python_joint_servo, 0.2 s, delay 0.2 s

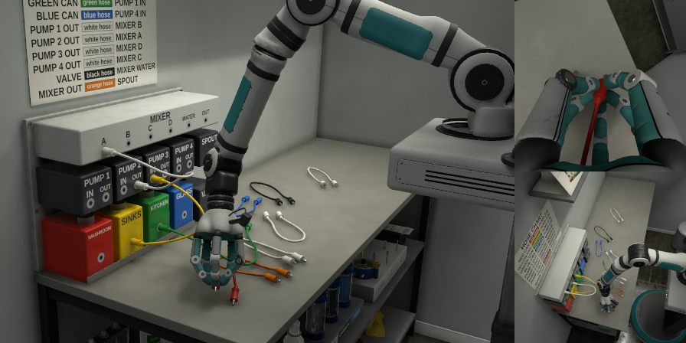R joints -14 61 97 51 42 -40, 498 247 54, -25 47 -85, 96 22 -16, 11, tips 0 -15 144, 18 -5 145, 6 12 143, -7 11 143, -12 -6 143. Torso joints 878. Base. Camera -115 1213 641, 46 -84 -29, -87 -49 3
arm.servo_j([-0.252, 1.073, 1.691, 0.882, 0.733, -0.699])
arm.gripper.move(0.011)
arm.move_thumb(0.000, -0.015, 0.144)
arm.move_index(0.018, -0.005, 0.145)
arm.move_middle(0.006, 0.012, 0.143)
arm.move_ring(-0.007, 0.011, 0.143)
arm.move_little(-0.012, -0.006, 0.143)
torso.move(0.878)
base.move(0.000, 0.000, 0.000)

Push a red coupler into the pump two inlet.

arm.servo_j([-0.252, 1.073, 1.691, 0.881, 0.733, -0.698])
arm.gripper.move(0.001)
arm.move_thumb(0.000, -0.006, 0.139)
arm.move_index(0.000, 0.000, 0.135)
arm.move_middle(-0.001, -0.001, 0.135)
arm.move_ring(0.000, 0.000, 0.135)
arm.move_little(0.000, 0.000, 0.135)
